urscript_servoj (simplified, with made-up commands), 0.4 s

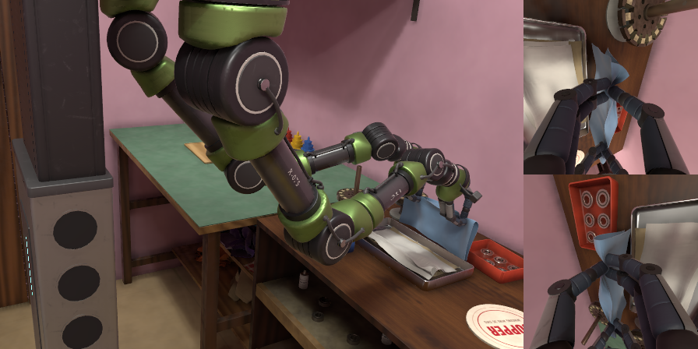R joints -13 31 77 -18 -42 -161, 800 -98 930, 47 0 -88, -88 0 -47, 0, tips 0 -13 143, 12 0 143, -12 -2 145. L joints -16 34 73 -22 -42 -157, 808 57 936, 47 0 -88, 88 0 47, 0, tips 0 5 145, 12 -9 146, -12 -9 147. Torso joints 586. Base. Camera -225 -844 1445, 48 81 -35, 87 -49 6
right: servoj([-0.2216, 0.5414, 1.3448, -0.3193, -0.7304, -2.8163])
right: rq_move(255)
right: set_thumb([0.000, -0.013, 0.143])
right: set_index([0.012, 0.000, 0.143])
right: set_middle([-0.012, -0.002, 0.145])
left: servoj([-0.2835, 0.5980, 1.2708, -0.3890, -0.7345, -2.7394])
left: rq_move(255)
left: set_thumb([0.000, 0.005, 0.145])
left: set_index([0.012, -0.009, 0.146])
left: set_middle([-0.012, -0.009, 0.147])
set_torso([0.586])
set_base([0.000, 0.000, 0.0000])

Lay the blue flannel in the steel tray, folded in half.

right: servoj([-0.2283, 0.4773, 1.4314, -0.3081, -0.7705, -2.8217])
right: set_thumb([0.000, 0.000, 0.137])
right: set_index([0.012, -0.007, 0.139])
right: set_middle([-0.012, -0.016, 0.137])
left: servoj([-0.2928, 0.5289, 1.3632, -0.3826, -0.7719, -2.7459])
left: set_thumb([0.000, -0.014, 0.133])
left: set_index([0.012, 0.005, 0.139])
left: set_middle([-0.012, 0.009, 0.138])
